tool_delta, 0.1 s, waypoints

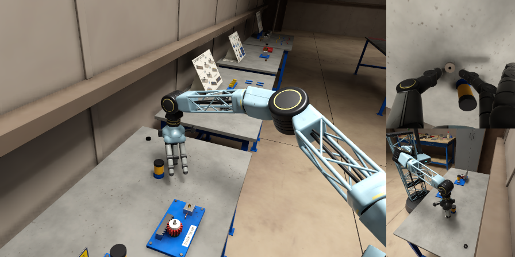R -48 716 1003, 0 100 0, 26 0 -96, 38, tips 0 -32 176, 30 122 159, 0 29 178, -30 125 157. Base. Camera 773, 3 49 87, 100 -6 0

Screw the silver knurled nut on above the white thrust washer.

R499499510500501502499t500500500i500503497m500500499r500500499 B499500500
